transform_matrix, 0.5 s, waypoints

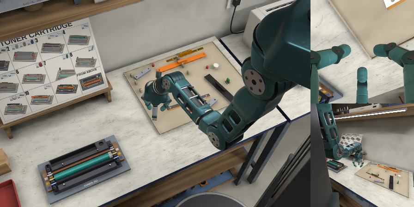R 449 -132 91, 0 0 -100, -100 6 0, 42, tips 0 -29 152, 25 15 152, -25 14 153. Base. Camera 36 581 1252, 30 -51 -80, -85 -53 3
matrix: -0.060 -0.998 -0.003 0.449 -0.998 0.060 0.004 -0.132 -0.004 0.003 -1.000 0.091; gripper: 0.042; thumb: 0.000 -0.029 0.152; index: 0.025 0.015 0.152; middle: -0.025 0.014 0.153
base: 0.000 0.000 0.000

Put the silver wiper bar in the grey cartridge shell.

matrix: -0.508 -0.862 0.001 0.392 -0.862 0.508 -0.006 -0.291 0.004 -0.003 -1.000 0.075; thumb: 0.000 -0.030 0.152; index: 0.025 0.014 0.152; middle: -0.025 0.015 0.153
